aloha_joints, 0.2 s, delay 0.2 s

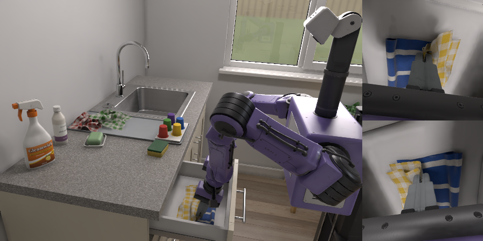R joints 72 49 80 127 23 93 148, 400 -127 803, 26 -1 -96, -96 2 -26, 2. L joints 122 1 36 119 -92 -41 35, 404 52 799, 26 -1 -96, 96 -2 26, 3. Torso joints 732. Base. Camera 326 902 1555, 17 -90 -41, -98 -21 4
[2.134, 0.023, 0.624, 2.078, -1.600, -0.708, 0.605, 0.03, 1.263, 0.850, 1.402, 2.222, 0.402, 1.628, 2.591, 0.03, 0.732, 0.000, 0.000, 0.000]

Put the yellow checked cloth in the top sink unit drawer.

[2.107, 0.048, 0.630, 2.040, -1.452, -0.691, 0.432, 0.00, 1.255, 0.845, 1.420, 2.188, 0.493, 1.623, 2.546, 0.06, 0.732, 0.000, 0.000, 0.000]
